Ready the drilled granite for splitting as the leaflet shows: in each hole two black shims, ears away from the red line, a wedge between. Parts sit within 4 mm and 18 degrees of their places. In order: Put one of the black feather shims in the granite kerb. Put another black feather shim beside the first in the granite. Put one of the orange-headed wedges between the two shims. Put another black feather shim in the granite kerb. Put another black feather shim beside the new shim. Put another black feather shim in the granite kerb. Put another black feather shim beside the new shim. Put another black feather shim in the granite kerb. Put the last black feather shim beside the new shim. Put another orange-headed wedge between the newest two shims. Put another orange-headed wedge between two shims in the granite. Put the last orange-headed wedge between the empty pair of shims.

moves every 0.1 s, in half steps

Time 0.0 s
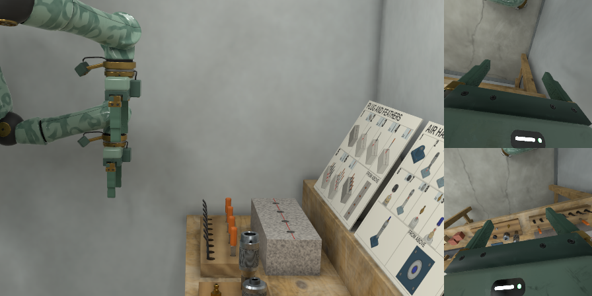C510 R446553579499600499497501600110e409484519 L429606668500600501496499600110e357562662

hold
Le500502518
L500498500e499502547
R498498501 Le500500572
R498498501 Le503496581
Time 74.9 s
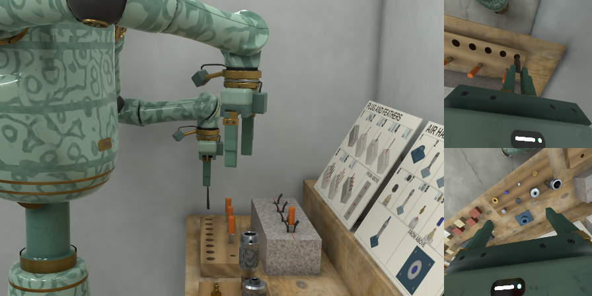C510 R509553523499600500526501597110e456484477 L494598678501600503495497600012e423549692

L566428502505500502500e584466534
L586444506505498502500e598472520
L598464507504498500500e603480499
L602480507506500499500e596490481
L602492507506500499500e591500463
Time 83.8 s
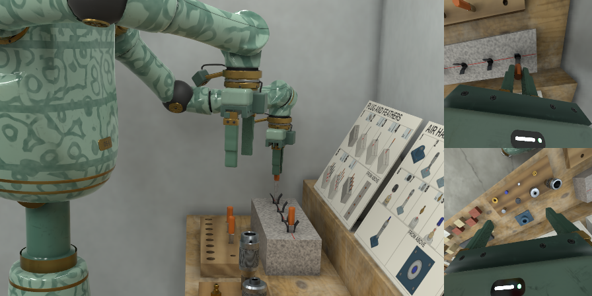C510 R509553523499600500526501597110e456484477 L542593678500600501533499594016e470540683

L500548500
L497540499
L497530499
L498518501
L498510501
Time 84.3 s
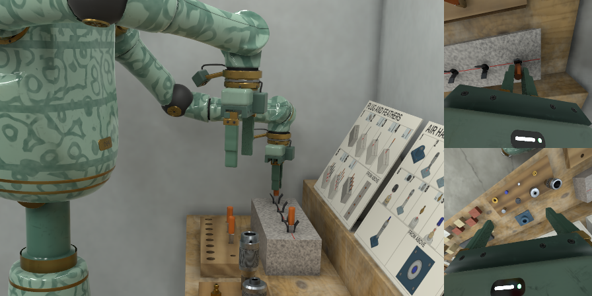C510 R510553523499600500526501597110e456484477 L543602678501600501533499594016e470542680

L498504501
hold
hold
L497500499500500500517
hold
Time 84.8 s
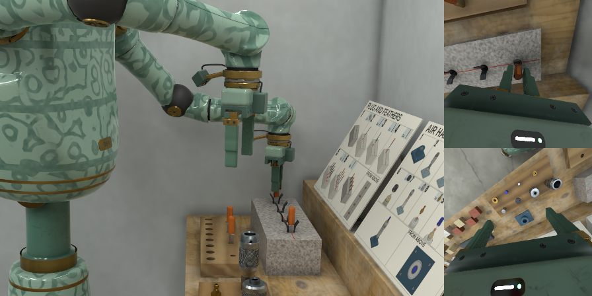C510 R510553523499600500526501597110e456484477 L542603678501600501533499594033e470542680

hold
hold
L500496500
L500482500
L497464499
L485452488
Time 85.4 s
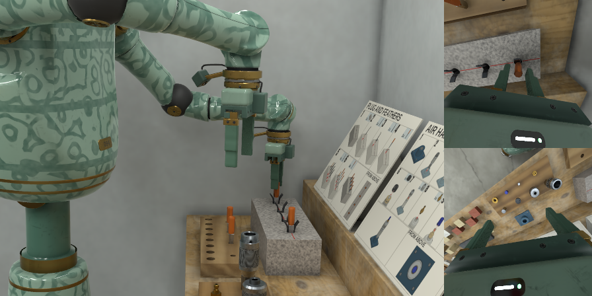C510 R509553523499600500526501597110e456484477 L542601678501600501533499594033e469541681

L469454473
L448476459
L433498447e451526514
L427514440e447528507
L426522439e450526503
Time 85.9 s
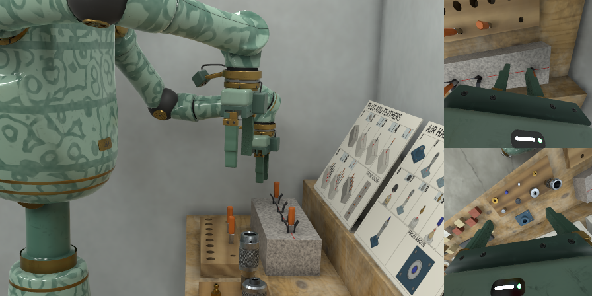C510 R509553523499600500526501597110e456484477 L529595666502600501533498594033e459546685

L428526442e452522502
L428532442e453524497
L435532448498502501500e458522492
L445532454e463520489
L461528468
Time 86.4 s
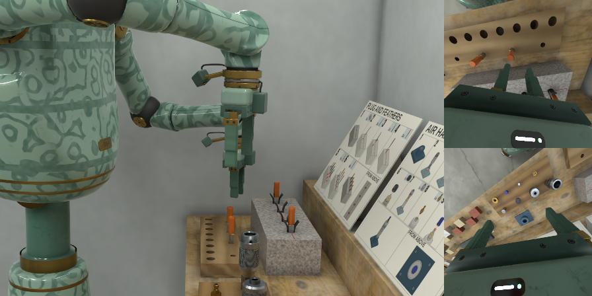C510 R509553523499600500526501597110e456484477 L513603652501600501534499594033e447551684

L475524481
L489514492
hold
L500500500
hold
L497504499
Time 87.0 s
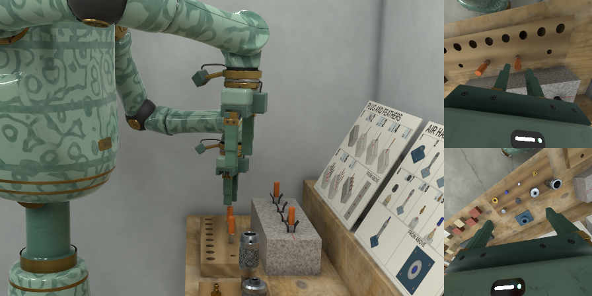C510 R509553523499600500526501597110e456484477 L510606650501600501534499594033e445553683

L498524501
L500544500
L500544500
L499528498500500500500
L498512501
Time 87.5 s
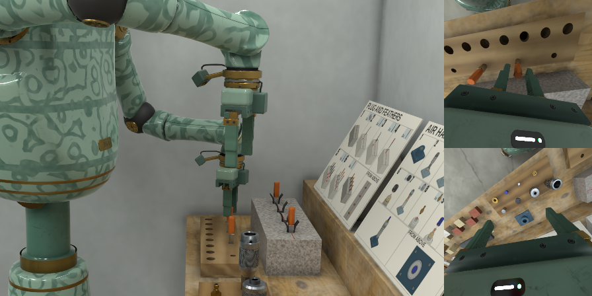C510 R509553523499600500526501597110e456484477 L510615650501600500534499594033e444555681

L498504501
hold
hold
L500498500500500500467
hold
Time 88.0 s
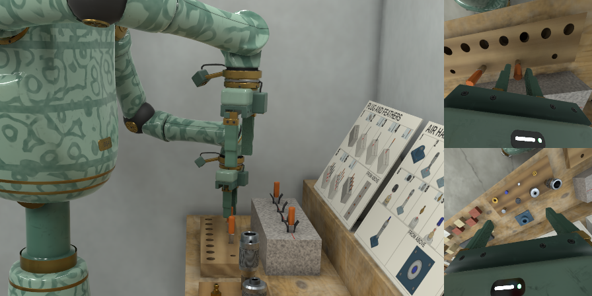C510 R509553523499600500526501597110e456484477 L509615650501600500534499594016e444555681

hold
hold
L500496500
L500482500
L500462500
L503438501
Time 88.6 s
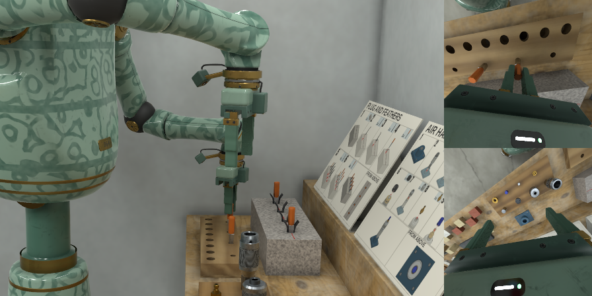C510 R509553523499600500526501597110e456484477 L510613650501600501534499594016e444554682

L510422502e519486515
L530420505
L553426507
L568436510
L576444513
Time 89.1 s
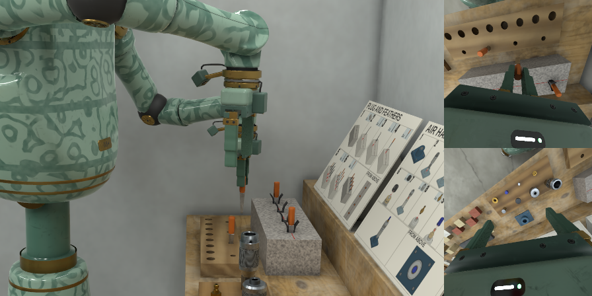C510 R509553523499600500526501597110e456484477 L517594651501600501534499594016e455548684

L581448513500498500500e568476479
L582454512
L578466512
L571478511
L551494508
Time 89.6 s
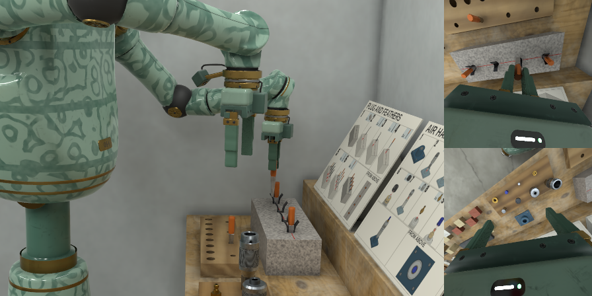C510 R509553523499600500526501597110e456484477 L538583655500600500533500594016e472542678

L529506503
L512508501
L503504501
hold
hold
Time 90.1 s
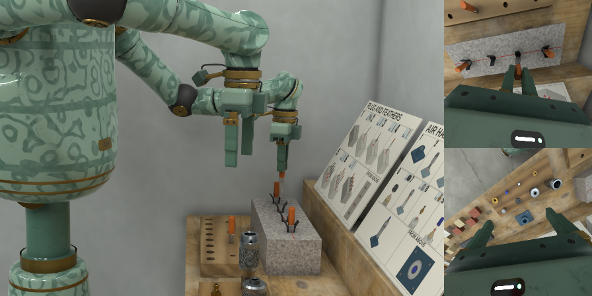C510 R509553523499600500526501597110e456484477 L544584656500600500533499594016e475541675

L500514500
L500530500
L499546498
L500552500
L498552501
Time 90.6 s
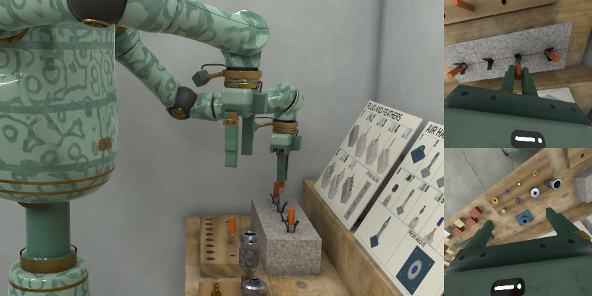C510 R509553523499600500526501597110e456484477 L544591656500600500533500594016e474543673

L498548501
L497540499
L499530498
L499520498
L500510500
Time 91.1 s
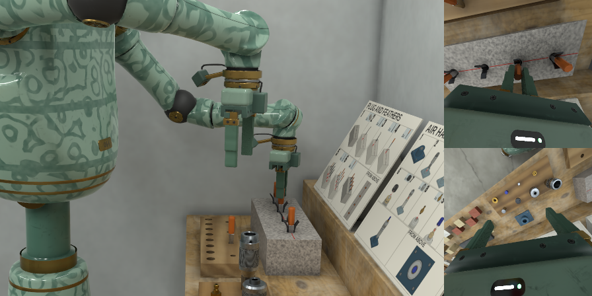C510 R509553523499600500526501597110e456484477 L544602656500600501533499594016e473545671

L500504500
hold
hold
L500500500499500498517
hold
hold
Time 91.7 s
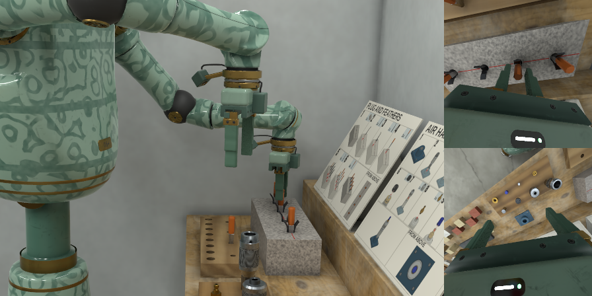C510 R509553523499600500526501597110e456484477 L544603656501600500533500594033e473545671

hold
L498496501
L498482501
L496464497
L484454486e491504505
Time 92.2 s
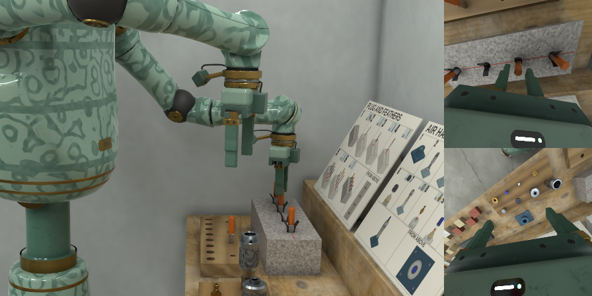C510 R509553523499600500526501597110e456484477 L543598655501600500533499594033e472545672

L467454474
L447474457
L434498444501500502500
L425514437
L425522437
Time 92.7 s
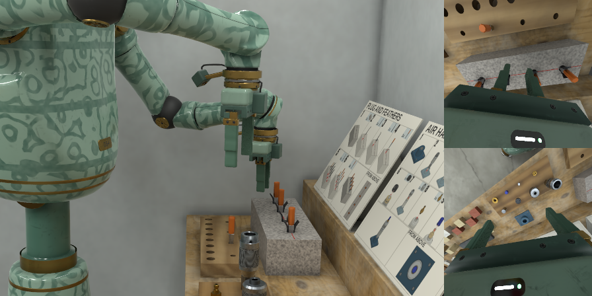C510 R509553523499600500526501597110e456484477 L528596642501600501533499594033e464550674

L426526439
L430530441e459530485
L434532446498502501500e459528481
L444532452
L460528466
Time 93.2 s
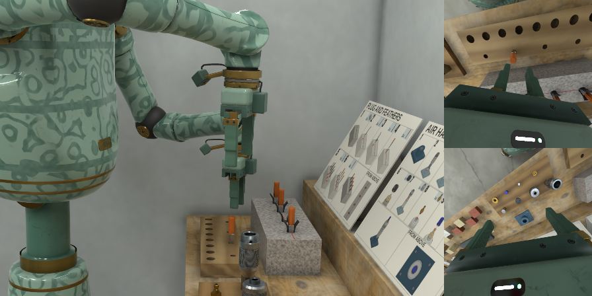C510 R509553523499600500526501597110e456484477 L512604629501600500534499594033e454556670

L477524480
L489514492
hold
hold
L500498500
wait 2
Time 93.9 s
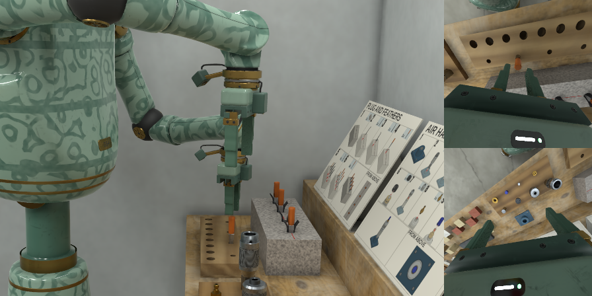C510 R509553523499600500526501597110e456484477 L510606627501600500534500594033e452558669

L500524500
L500546500
L498546501
L498530501
L497514499
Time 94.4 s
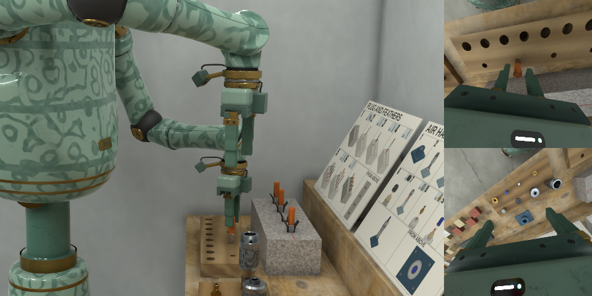C510 R509553523499600500526501597110e456484477 L511614627501600500534500594033e451559668

L499504498
L500500500
hold
L498500501500500500467
hold
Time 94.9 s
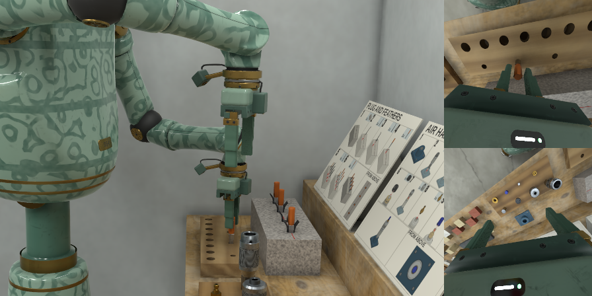C510 R509553523499600500526501597110e456484477 L510615627501600500534500594027e450559668

L500498500
hold
L500496500
L500482500
L500462500
L503438501
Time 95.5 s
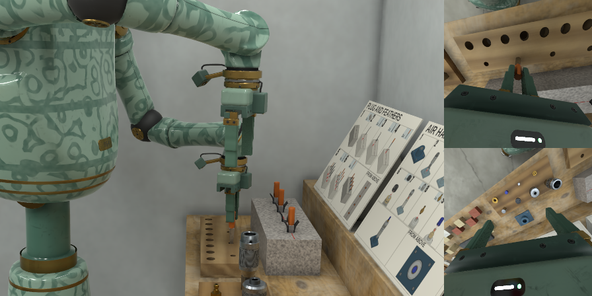C510 R509553523499600500526501597110e456484477 L511611627501600500534500594016e451558669

L510422502
L532418506
L555426510501500502500
L570436514e565474487
L577444515e563472484
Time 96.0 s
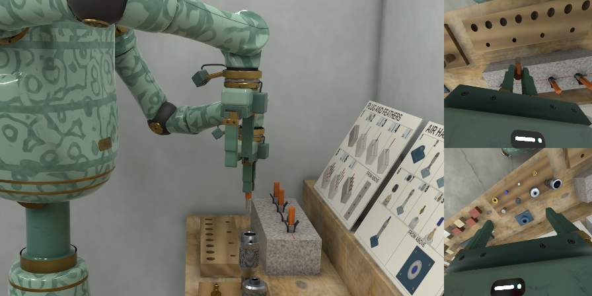C510 R509553523499600500526501597110e456484477 L520593629500600500534500594016e462553669

L580448516e563470479
L581454515501498497500
L579466514
L572478513
L552494510
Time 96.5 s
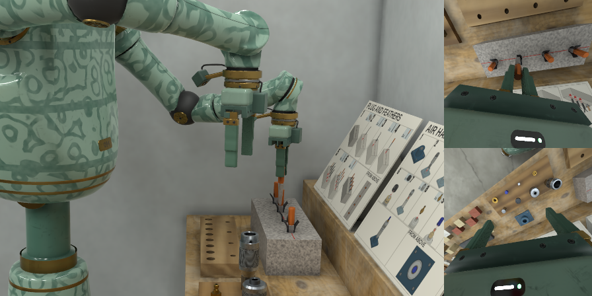C510 R509553523499600500526501597110e456484477 L541583633500600500533500595016e477545663

L530506505
L511508504
L501504502
hold
hold
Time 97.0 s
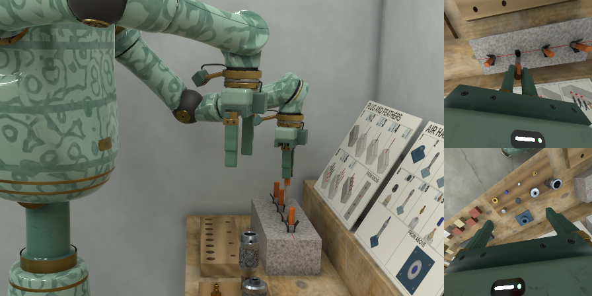C510 R509553523499600500526501597110e456484477 L545584634501600500533499595016e479544661

L500516500
L500532500
L497546499
L497550499
L500552500
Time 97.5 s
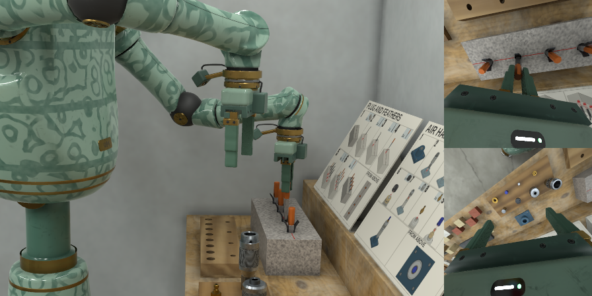C510 R509553523499600500526501597110e456484477 L545594634501600500533499595016e478546660

L500548500
L498540501
L498530501
L500518500
L500510500
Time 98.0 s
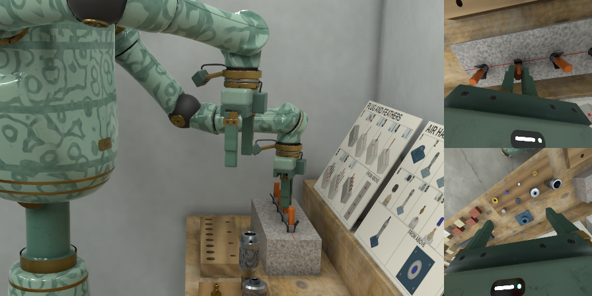C510 R509553523499600500526501597110e456484477 L545603634501600500533499595016e477547659

L500504500
hold
hold
hold
L500500500500500500529
hold
